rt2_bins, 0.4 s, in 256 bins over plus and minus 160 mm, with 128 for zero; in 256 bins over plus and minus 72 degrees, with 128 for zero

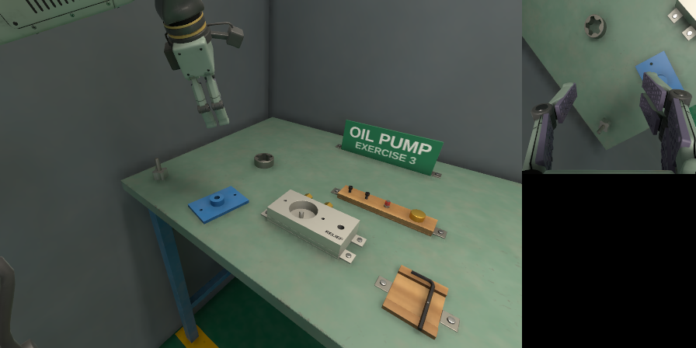R 732 -19 216, 40 -9 -91, -89 -26 -37, 75. Camera 221 -183 373, 85 12 -52, 13 -99 -1

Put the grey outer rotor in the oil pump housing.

0 185 85 107 124 117 134 95
